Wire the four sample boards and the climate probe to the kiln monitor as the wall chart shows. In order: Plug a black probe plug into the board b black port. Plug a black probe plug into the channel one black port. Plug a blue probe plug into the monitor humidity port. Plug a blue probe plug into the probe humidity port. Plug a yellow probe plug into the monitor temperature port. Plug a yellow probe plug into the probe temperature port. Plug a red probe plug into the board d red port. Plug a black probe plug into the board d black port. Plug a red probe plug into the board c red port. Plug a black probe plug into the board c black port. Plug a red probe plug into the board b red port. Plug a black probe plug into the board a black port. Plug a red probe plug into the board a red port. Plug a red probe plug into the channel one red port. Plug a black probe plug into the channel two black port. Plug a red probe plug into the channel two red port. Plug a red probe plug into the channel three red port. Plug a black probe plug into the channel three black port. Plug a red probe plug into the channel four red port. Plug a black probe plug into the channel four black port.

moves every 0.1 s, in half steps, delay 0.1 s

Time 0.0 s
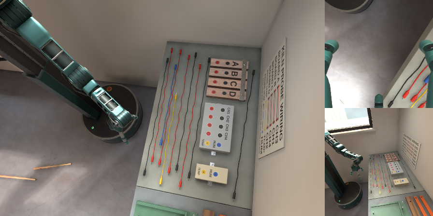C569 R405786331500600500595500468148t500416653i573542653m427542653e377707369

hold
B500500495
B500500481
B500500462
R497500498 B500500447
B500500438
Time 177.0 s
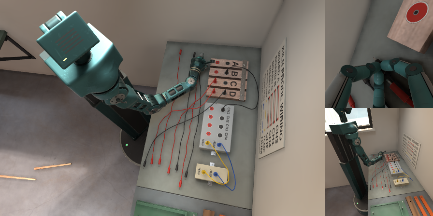C569 R518805441527564572477577440003t500495650i511506650m490506650e443768356

R502448497489478485500
R511444488478468480500
R522444476469464478500
R534452462461466482500
R541462455454472485500t500504497
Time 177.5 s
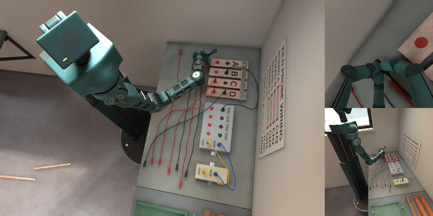C569 R521791437521573565506565424003t500495650i511506650m490506650e449766357

R543468449450476487500t500506496
R541472445448478490500t500508494
R539476444447480492500t500507495
R539480444446484494500t500503499
R538480446444486493500t500501500
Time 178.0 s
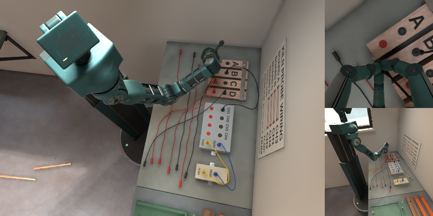C569 R532784422519594529529523407002t500497649i511506650m490506650e467756363

R537482448444488493500
R538486449444490493500
R539494452444492490500
R537506455445492488500
R531520463446488487500
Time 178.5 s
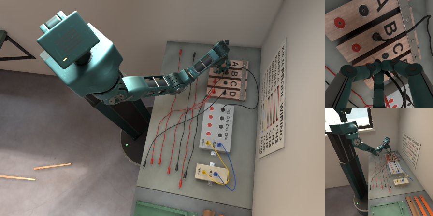C569 R543781406527595481538472412002t500496650i511506650m490506650e478744372

R521534473447482485500
R510544482452478486500
R501542491464480489500
R497532498477486494500
R497516500490492498500
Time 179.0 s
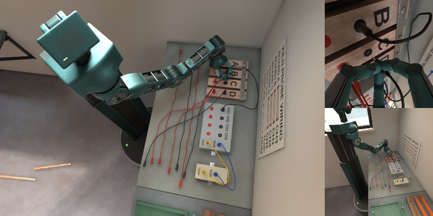C569 R547790400542576450545435438002t500496650i511506650m490506650e477741380

hold
hold
hold
R498508499498500499500
R498514499497500498500
R500516500
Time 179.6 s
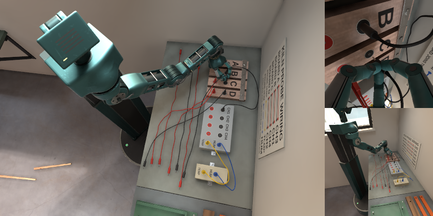C569 R547792400544574449545433442002t500496650i511506650m490506650e476741381

R500514500
R500514500
R499516502
R499510502
Rt500503499
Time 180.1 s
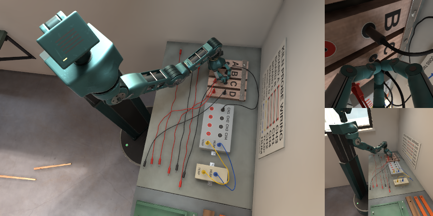C569 R547796400544573448545432442002t500496650i511506650m490506650e476741381

hold
hold
R500514500t500505497
R500524500t500506496
R500524500t500507495
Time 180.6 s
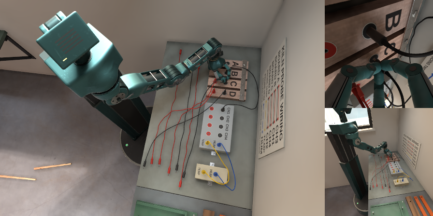C569 R547797400544573448545431442002t500496650i511506650m490506650e476741381

R499524502
R499524502
R500516500500500503500
hold
hold
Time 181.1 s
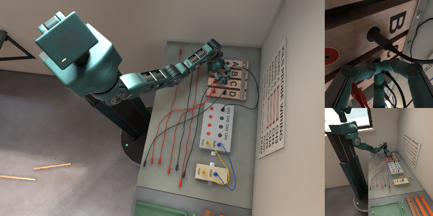C569 R547799400545572447544431443001t500497649i511506650m490506650e476741382

R499510502t500481504i506503503m497502501
R499504502t500477505i508505504m491505503
Rt500484504i510506504m489506503
Rm490506503
R500502500t500492503i501501500m497502501
R499502502t500491503i498499499m502499499
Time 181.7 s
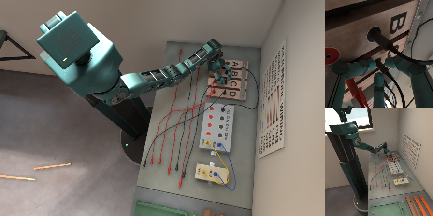C569 R547798400544573448545431442023t500485650i519511653m481511653e476741381

R497496505t500491503m503498499
R491488509t500491503
R487476515t500492503
R482462522
R476448527t500502500
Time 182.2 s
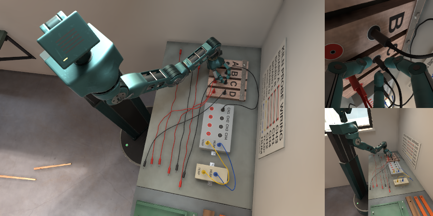C569 R545796402544573448545432442027t500476653i518510653m482510652e475742382

R474442530502502501500t500505499
R477446530517506504500
R479454527532512510500t500503499
R478468521544514514500
R473482518551514514500
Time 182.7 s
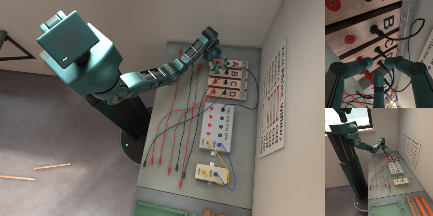C569 R539782410539581456545441433024t500479653i518510653m483510652e474741384

R467498516556512515500
R465510512556512515500
R464518506555512516500
R462524505556512517500
R460528501556514517500
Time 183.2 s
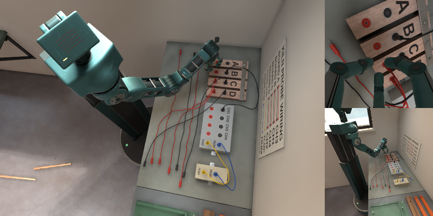C569 R530782415524597497540488409024t500480653i518510653m483510652e471751371

R458530500555516516500
R457530499553516518500
R456530501553518518500
R459532503552520517500
R462534505551524518500
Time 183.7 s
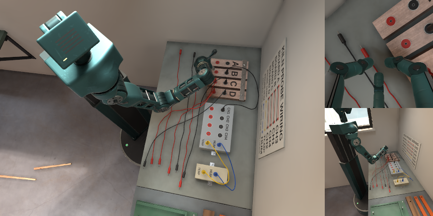C569 R518789417512589544524540412024t500480653i518510653m483510652e456764355

R471536509547526520500
R482538512544528521500
R492534511533524519500
R498524510520518514500
R501512508510510507500
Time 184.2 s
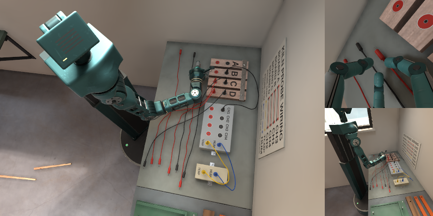C569 R511798420511567574495574433024t500480653i518510653m483510652e440770348

R500504503
hold
hold
R501504516
R504508529500498500500
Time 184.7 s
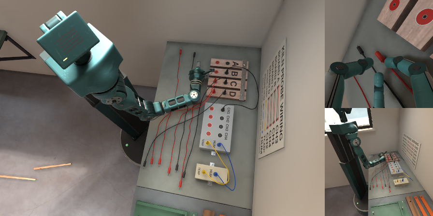C569 R511799421513564576489577437024t500480653i518510653m483510652e439770348

R505518535
R506526533500498500500
R504530522
R501526508
R499516502
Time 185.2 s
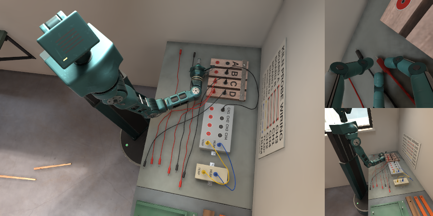C569 R513805429511564576490577437024t500480653i518510653m483510652e444769351

hold
hold
Rt500510500i491495501m509495501
Rt500512500i484491493m516491493
Ri487492493
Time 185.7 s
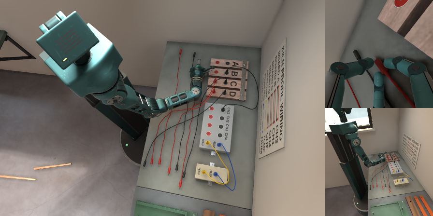C569 R513806429512564576491577437018t500482653i515509652m485509653e444768351

Ri490496494m510496494
Ri490496495m510496495
Ri490496495m509496495
Rt500501499i490496495m510497495
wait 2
Rt500512494i486492492m514492492
Rt500523485i472484479m528484479
Rt500529477i462478464m538478464
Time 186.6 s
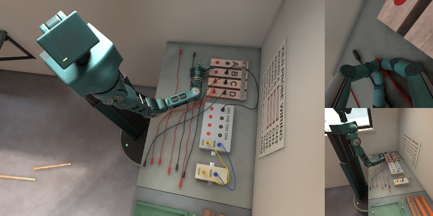C569 R512806429512564576490577437006t500494651i512507652m488507652e444768351

Rt500524481m537479464
Rt500521483i464479466m535480466
hold
hold
Rt500492505
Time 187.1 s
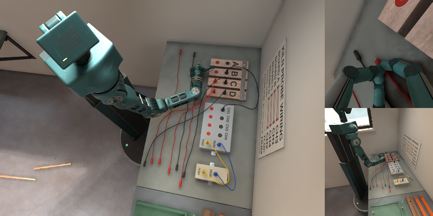C569 R513806429512564576491577437001t500502646i511506651m490506651e444768351

Rt500488507
hold
Rt500496503
Rt500503498
Rt500505497
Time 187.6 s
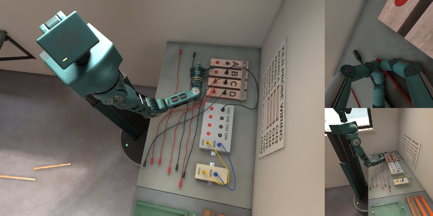C569 R513806429512564576491577437003t500493652i510506651m490506651e444768351

hold
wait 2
R498490499
R500474500498498499500
R502460501491490489500
R502456501482480480500
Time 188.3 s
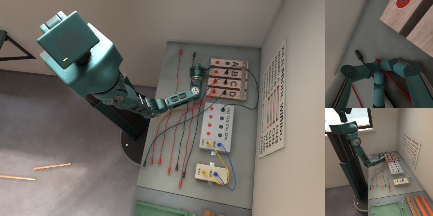C569 R512804429511564576491577436002t500495651i510506651m490506651e443769351

R508454499472474473500
R518452495460470470500
R527458492455472471500
R535466492451476473500
R537470489447478475500
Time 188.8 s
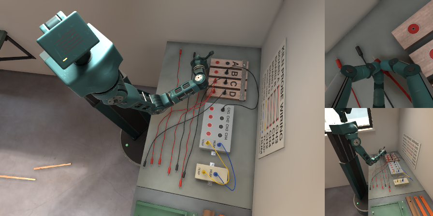C569 R516792428514581557524553419002t500495651i510506651m490506651e452765355

R537474489446480477500
R537476489446482477500
R534478490444484478500
R532482489443486480500
R531490487443486480500
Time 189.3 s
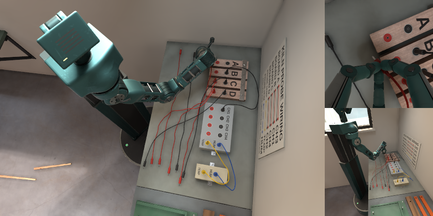C569 R526786423527595515547501412002t500495651i510506651m490506651e466756368

R529500486442486481500
R525512488441486483500
R517524493442484486500
R511530498445482488500
R504526501457484492500
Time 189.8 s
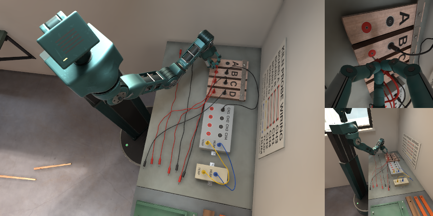C569 R534787419543585470554449433002t500495651i510506651m490506651e470745383

R500518500472488495500
R498508499487494498500
hold
R500500500
hold
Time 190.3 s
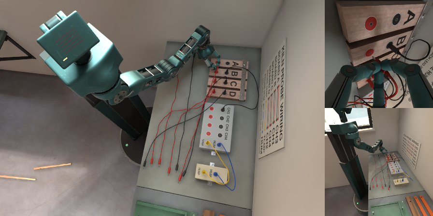C569 R535791418550574455556433452002t500495651i510506651m490506651e469741389

R500502500
R500508500496500495500
R500514500490500493500
R499516502492500494500
R499514502
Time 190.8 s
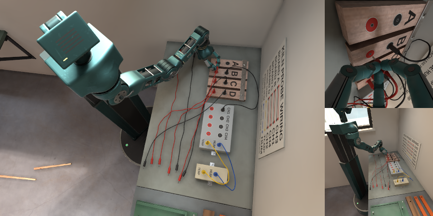C569 R535793418552571453555430454002t500495651i510506651m490506651e468741390

R498516499
R500516497
R500510500
hold
hold
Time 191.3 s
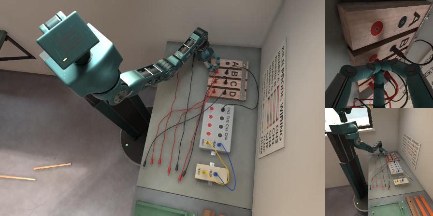C569 R535796418553570452553428455002t500495651i510506651m490506651e468741391

hold
R500514500
R500524500
R500524500
R498524499
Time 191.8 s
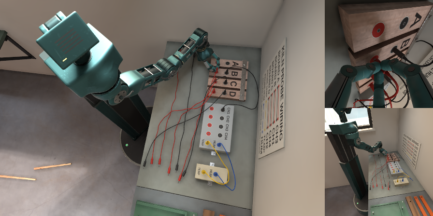C569 R535797419553570452553428455002t500495650i510506651m490506651e468740391

R498524499
R500516500
R500516500500498503500
hold
hold
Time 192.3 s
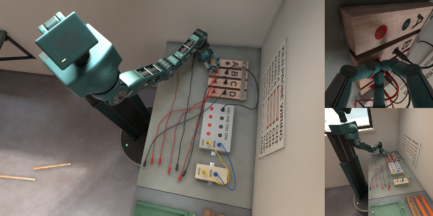C569 R535798419554569452552428455002t500495650i510506651m490506651e468740391

R500510500t500501499i480488486m520488486
R500504500t500499500i499500500m501500500
R500502500i501500500m499500500
Rt500498500i502501500m499501500
Rt500498500i502501500m498501500
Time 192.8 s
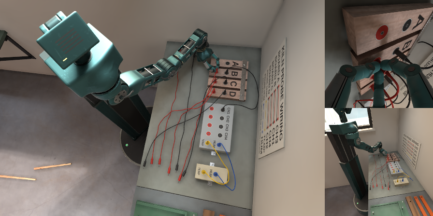C569 R535798419553570452553428455004t500494651i510506651m489507652e468741391

R500498500t500497500i503502500m498501500
R498492503t500490501i507504501m493504500
R493484507t500490501i508505501m492505500
R484474513t500492501i504502501m495503501
R477464518t500496501i500500501m500500501
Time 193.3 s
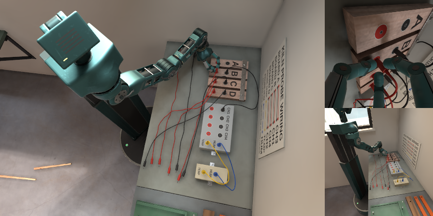C569 R534797419553570452554429455020t500485651i517510652m483510651e467741391

R473452525
R472448527503502500500
R480468518518506498500
R489494505536512498500
R490510500549516503500
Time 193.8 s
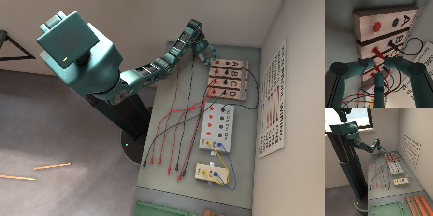C569 R527786426553572456553431450023t500481652i517510653m482510652e464742392

R487514505556516507500
R480518511560516512500
R476520517559514517500
R472520519557514520500
R472518519557514523500
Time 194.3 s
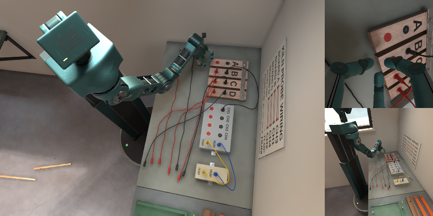C569 R523790429541591491547471417023t500481652i517510653m483510652e461755378

R470516518557516523500
R469516517556516525500
R466516518555516526500
R465514519555518526500
R466514520554522528500
